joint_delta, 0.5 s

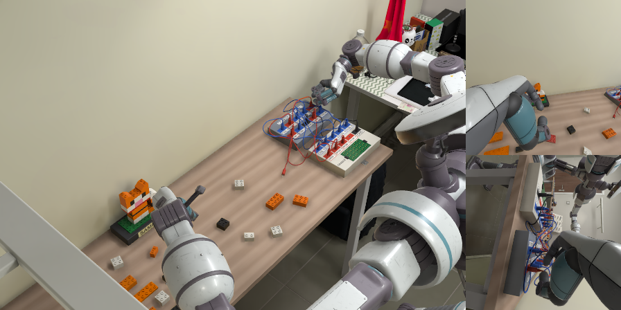R joints 106 56 -96 50 -15 89 6, 812 -460 84, 57 65 -51, -71 70 10, 7, tips 24 39 134, 26 78 136, 9 54 93. L joints 82 91 -48 114 107 -47 30, 639 399 277, 0 -58 -82, -100 0 0, 6, tips 24 -40 133, 26 -77 135, 9 -55 93. Torso joints 421. Camera -244 1157 1560, 50 -54 -68, -74 -67 -1

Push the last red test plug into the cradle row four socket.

R562565473613501447627502t500498500i500501500m500500500 L500500500500500499500501t500501500i500500500m500500500
